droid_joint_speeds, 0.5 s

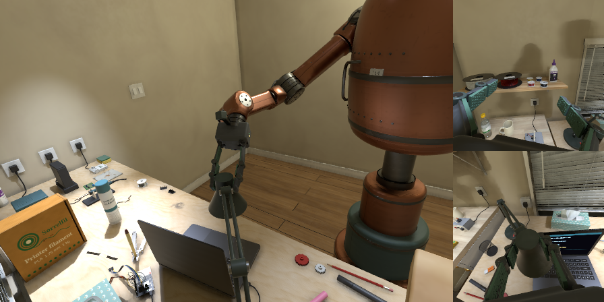R joints 53 10 -40 56 -105 45 -44, 676 198 1088, 31 76 -58, 93 -37 2, 49. L joints 155 63 72 143 -66 -110 11, 151 632 1444, 75 66 -7, 61 -73 -29, 138. Torso joints 604. Camera 689 743 1430, -5 -91 -42, -99 10 -11

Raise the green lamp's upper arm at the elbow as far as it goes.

[-0.15, 0.04, -0.01, -0.12, 0.11, -0.07, -0.32, 0.71, 0.00, 0.00, 0.00, 0.00, 0.00, 0.00, 0.00, 0.00, 0.000]
